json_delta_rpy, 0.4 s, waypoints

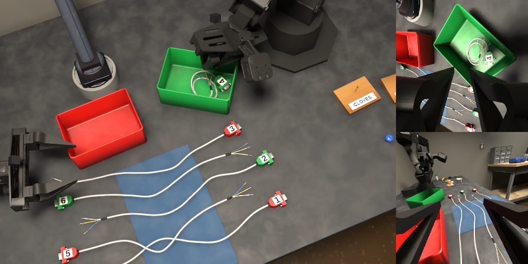R 242 -95 942, 25 96 -12, 96 -26 -5, 66. L 144 229 934, -8 -38 -92, -7 92 -38, 24. Camera 642 38 1772, -40 12 -91, 37 93 -4

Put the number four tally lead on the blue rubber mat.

{"right": {"position": {"x": -0.1, "y": 0.0, "z": 0.0}, "rotation": {"roll": 0.0, "pitch": 0.1, "yaw": 0.0}}, "left": {"position": {"x": -15.0, "y": -17.0, "z": -24.8}, "rotation": {"roll": 11.6, "pitch": -3.7, "yaw": -15.0}}}
